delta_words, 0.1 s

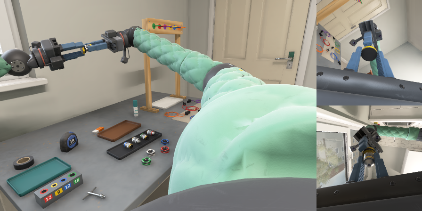R -267 7 781, -82 17 -55, 57 28 -77, 23. L -296 13 763, 82 -16 54, 28 -72 -64, 34. Camera 408, -1 31 95, 100 3 0

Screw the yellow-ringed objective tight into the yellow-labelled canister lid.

R down 1 tipnear 20 cw 4 tipright 14 close 6 L right 1 up 2 near 1 tipaway 22 ccw 4 tipleft 15 close 34
